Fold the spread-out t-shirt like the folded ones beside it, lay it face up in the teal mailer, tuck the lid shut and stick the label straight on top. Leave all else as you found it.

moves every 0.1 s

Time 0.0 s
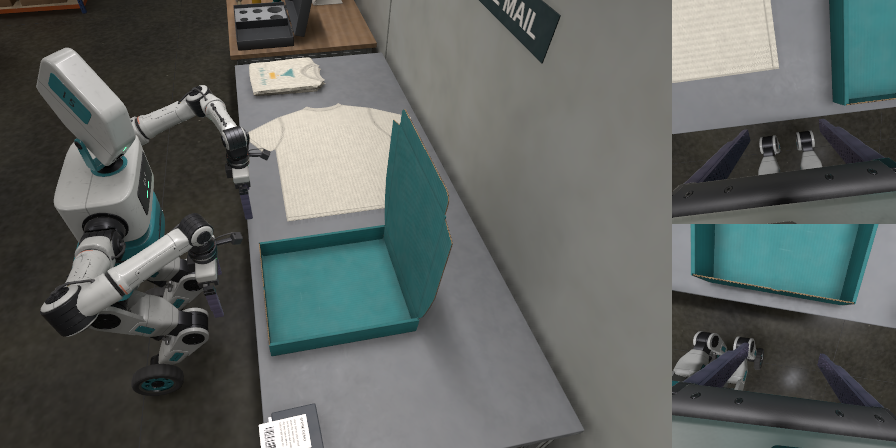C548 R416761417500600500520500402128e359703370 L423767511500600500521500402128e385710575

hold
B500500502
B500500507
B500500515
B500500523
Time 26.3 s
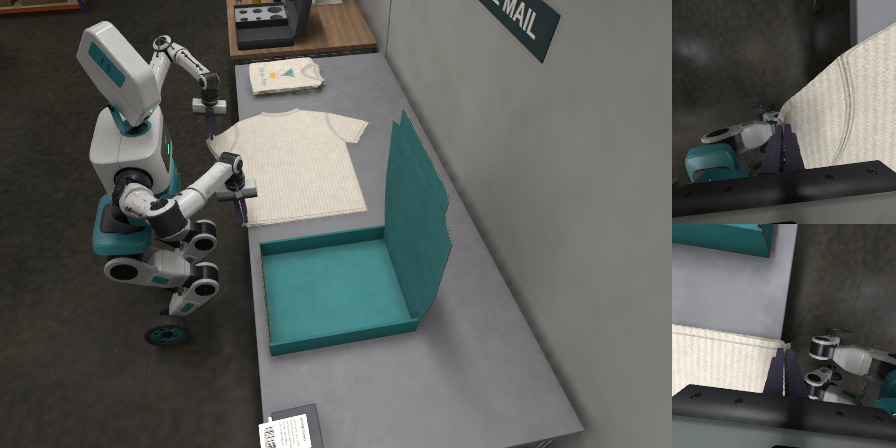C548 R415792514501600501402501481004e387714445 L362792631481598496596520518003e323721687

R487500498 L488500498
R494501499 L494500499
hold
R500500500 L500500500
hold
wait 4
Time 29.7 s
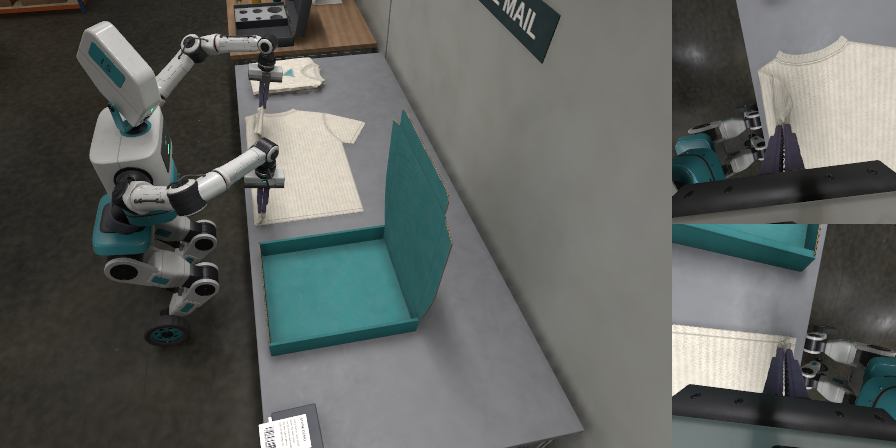C548 R433783517483598497403482482004e397711461 L423761643482598496596519518003e362706659

R509505502499500502500 L528518506
R508506502499500502500 L526521506
R508506502500500502500 L525523506
R507507501500500502500 L523525504
R506508501499500502500 L520527503
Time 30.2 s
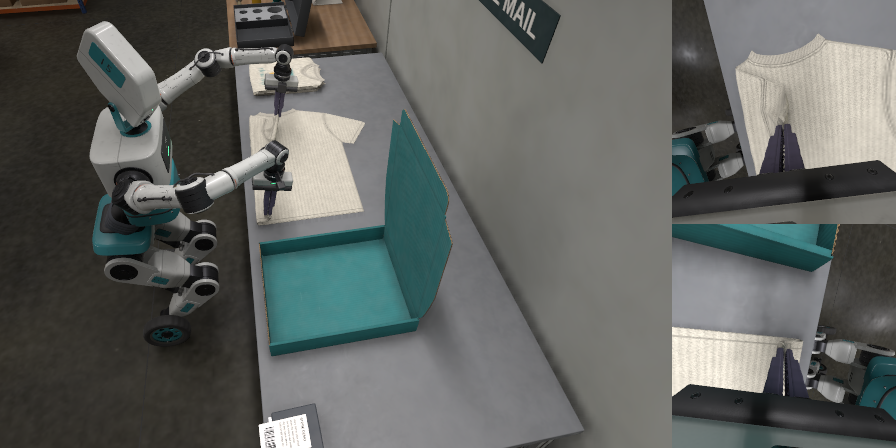C548 R437787518479598496404479482004e401713465 L437774646482598496596519518003e374716650

R505509501499500502500 L516529503
R504509501500500502500 L512530503
R503508500500500502500 L509528502500500499500e505511498
R501507500 L506525501
R501505500499500501500 L504519501
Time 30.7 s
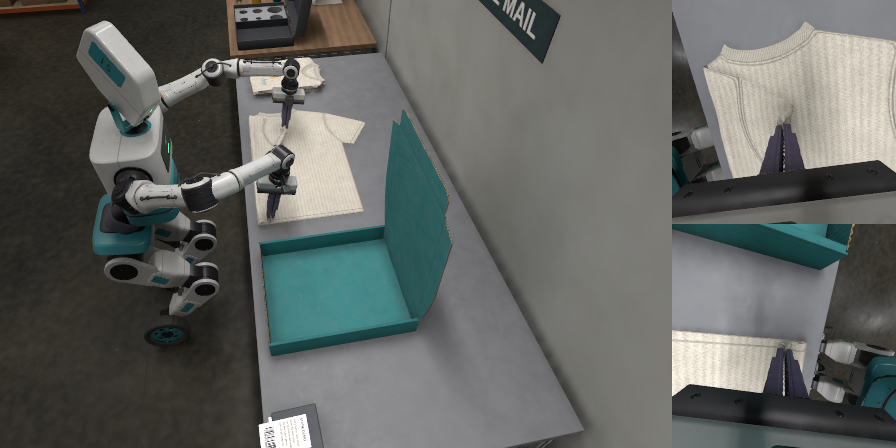C548 R439791519476597495405475482004e403715468 L442789647482598496597518518003e379724647

R501504500 L502514501
R500503500500500501500 L501507500
hold
hold
hold
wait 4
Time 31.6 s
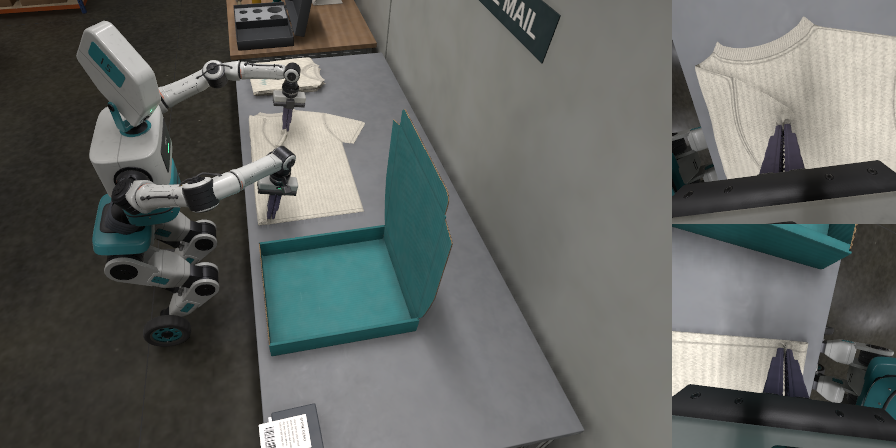C548 R439792519475597495405475482004e404716469 L443792647483598496597518518003e380726648

R501500500500500500516 L500500500500500499517
R502500500500500500526 L501500500500500499527
R503501501 L503500501
R504501501 L505501501
R505500501500500499500 L505501501
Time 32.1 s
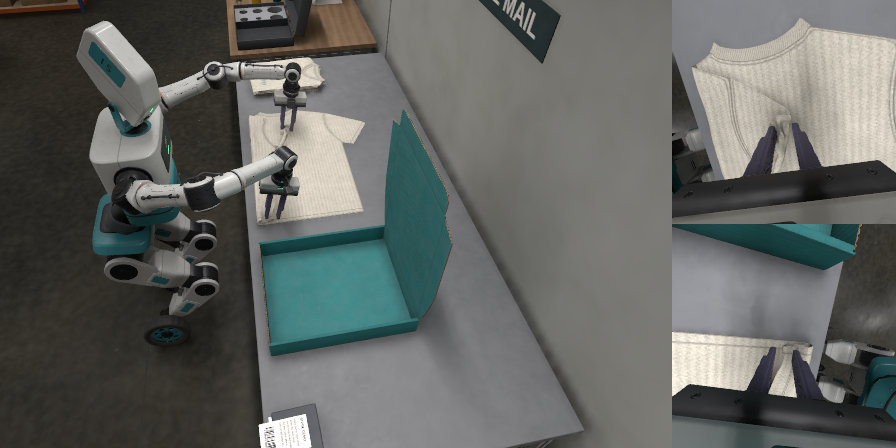C548 R440792519475597495405475482030e404716470 L444792647483599496597517518030e380727647

R504500501 L504500500501500499500
R503500501 L503499500
R503500500 L503500501
hold
hold
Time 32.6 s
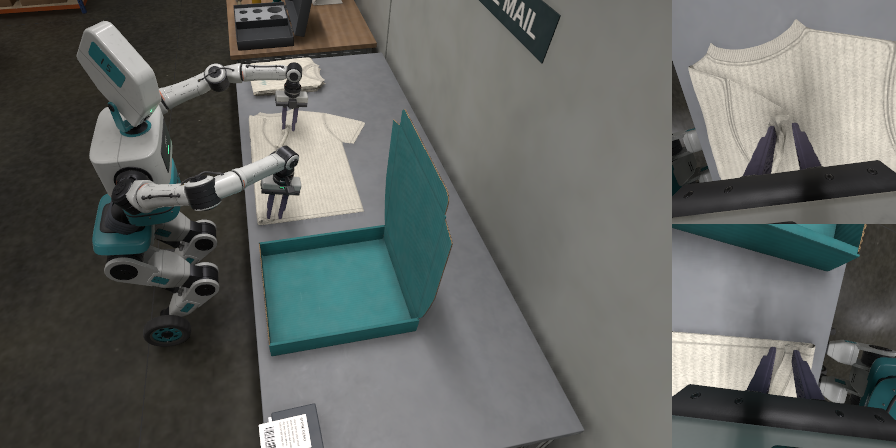C548 R442792519476597495405475482030e405716471 L446792648484599497597516519030e382728644

hold
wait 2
R504500501500500498500 L503500501500500498500
R508500502501500497500 L508500502500500497500
R512500503501500496500e502505500 L513499503501500496500
R517500504501500495500e502507500 L516500502501500496500
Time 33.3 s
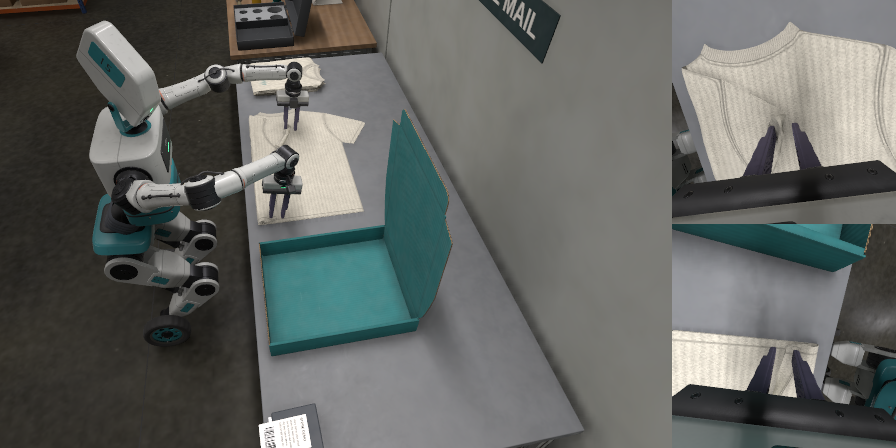C548 R445792520480598496404480482030e405717471 L449792648488599497598512519030e382729643

R519500504502500493500e503505501 L517500503501500494500
R519500504502500492500e501502500 L517500503502500493500
R516499503502500493500e499500498 L515499504502500493500
R513497502501500493500e498498497 L513498503502500494500
R509493501501500494500 L509493502501500494500
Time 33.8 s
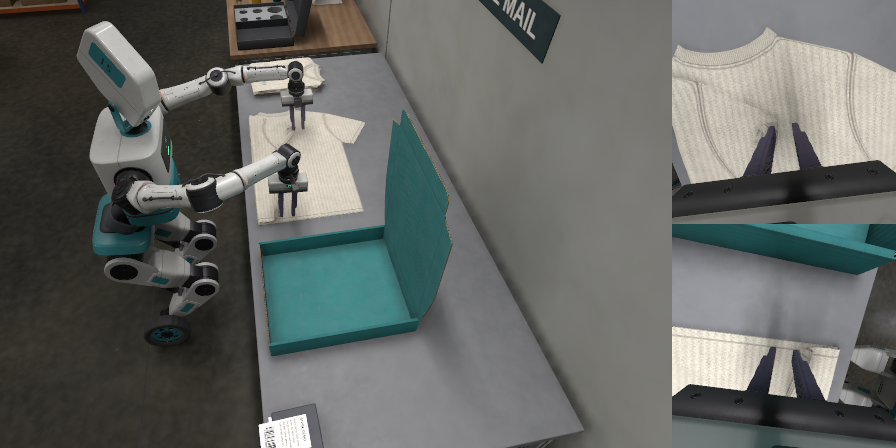C548 R454792522493600499402493482030e405718471 L457791650499600500598501519030e383730641

R506489501501500496500 L507488501501500495500
R505485500501500497500 L505482502501500495500
R505482499501500497514 L505480501501500495514
R504481498 L503479501501500496500
R502483498500500498500 L502481500501500497500
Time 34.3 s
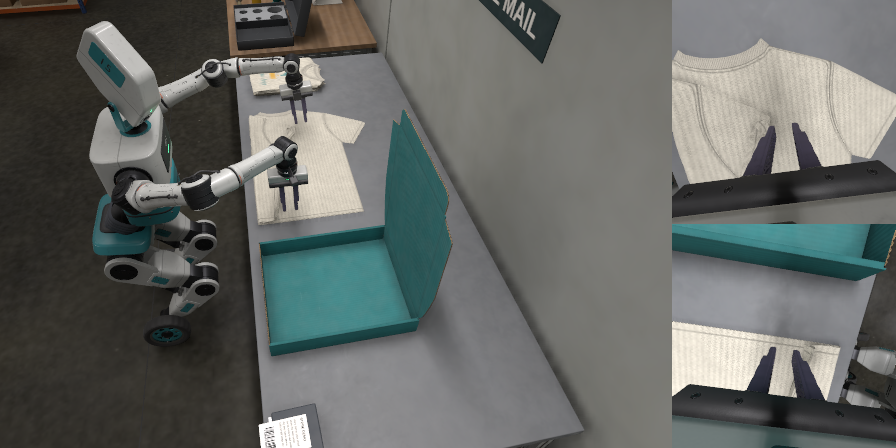C548 R457783521499600500402499481030e403714470 L460782650509600502598491519032e380723645

R501484497 L500484500500500498500
R499485495 L499485500500500498500
R499486493 L497486499
R498486491 L496487499500500499500e494488503
R497486490 L495487499500500499500
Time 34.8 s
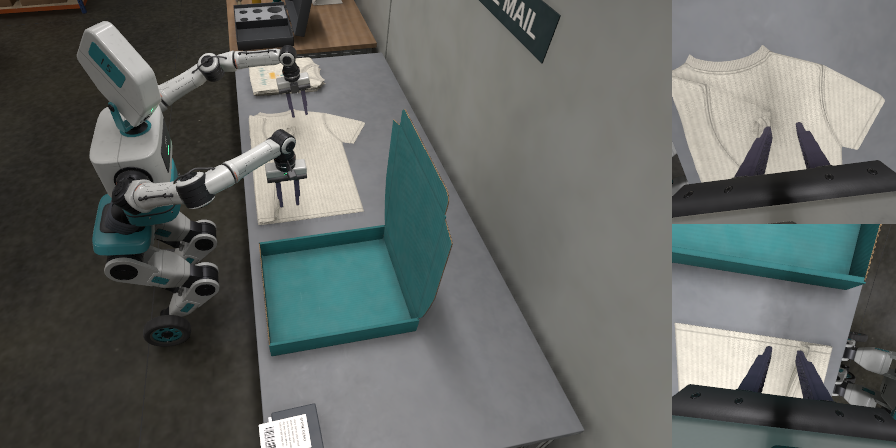C548 R457775518500600500402500482044e401711468 L459774650512599503598488519044e377718647

R496486489 L494488499500500499500
R496488489 L493490499
R496490490 L494491499500500499500
R496492492 L495493498
R497495494 L496496499
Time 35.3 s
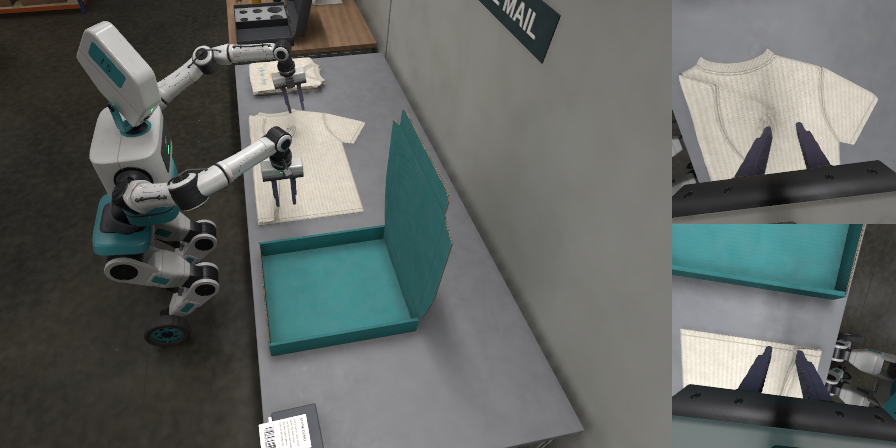C548 R455768513500600500402500481044e398709464 L456768650514599503597486519044e373713650

R499498497e500503496 L498498499
hold
R500500500 L500500500
hold
R499500500500500500526 L499500500500500500516
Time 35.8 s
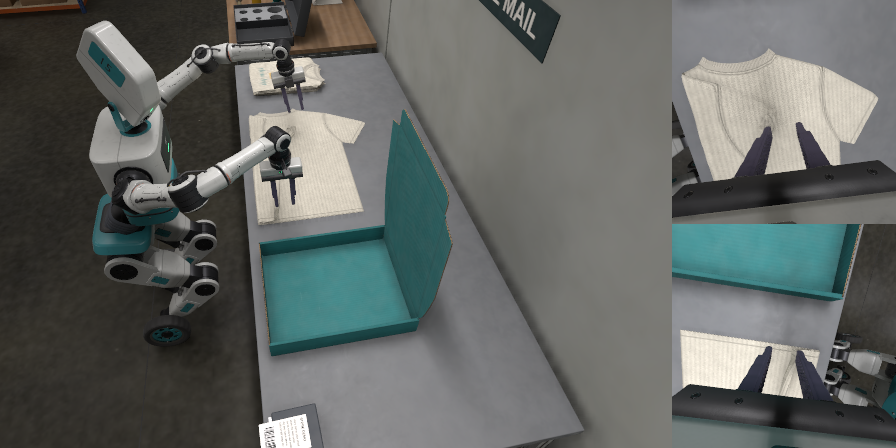C548 R454768512500600500402500481044e398709463 L455768649514599503597486519044e372712651

R498500502500498500500 L498500499500499500500
R495500504500495500500 L496500498500498500500
R492500507500491500500 L493501497500496501500
R489501509500488500500 L490501496499494501500
R488501511500486500500 L489501495499493501500
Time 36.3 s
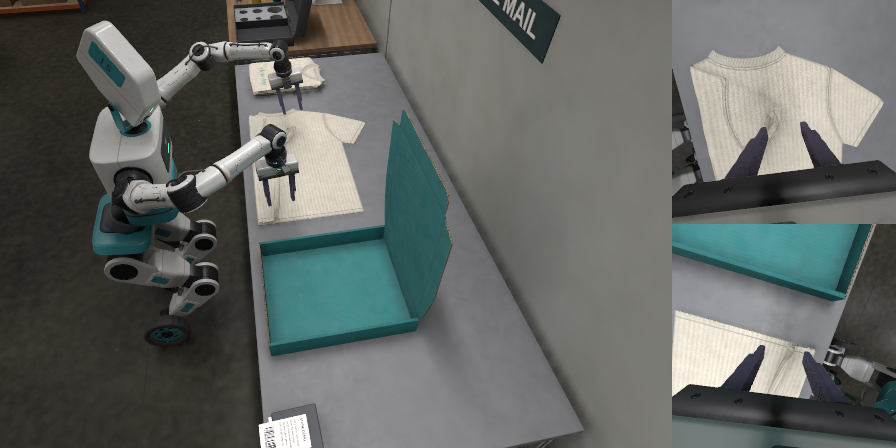C548 R450768515500600500406500466070e397709463 L452768648512599503596487526060e370711653

R487502511500484500500 L488502495499492502500
R487503511500483500500 L488503494499492502500
R487504510500483500500 L488504494499492502500
R487504510500484500500 L489504495499491501500
R489504510501484501500e502505499 L490505496499491501500
